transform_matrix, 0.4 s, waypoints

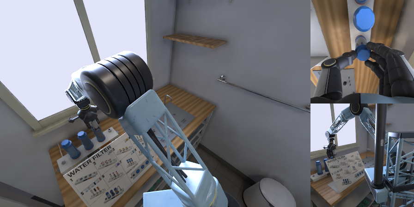R 573 548 1015, 7 4 -100, 80 60 8, 33, tips 0 -26 174, 30 19 175, 0 31 178, -30 19 175. Base. Camera 25 195 1637, 76 -8 -64, -10 -99 0
matrix: -0.599 0.797 0.075 0.573 0.801 0.598 0.039 0.548 -0.013 0.083 -0.996 1.015; gripper: 0.033; thumb: 0.000 -0.026 0.174; index: 0.030 0.019 0.175; middle: 0.000 0.031 0.178; ring: -0.030 0.019 0.175
base: 0.000 0.000 0.000

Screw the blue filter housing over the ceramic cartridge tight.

matrix: 0.051 0.995 0.085 0.573 0.999 -0.050 -0.015 0.551 -0.010 0.085 -0.996 1.015; gripper: 0.018; thumb: 0.000 -0.006 0.167; index: 0.030 0.013 0.174; middle: 0.000 0.010 0.172; ring: -0.030 0.013 0.174
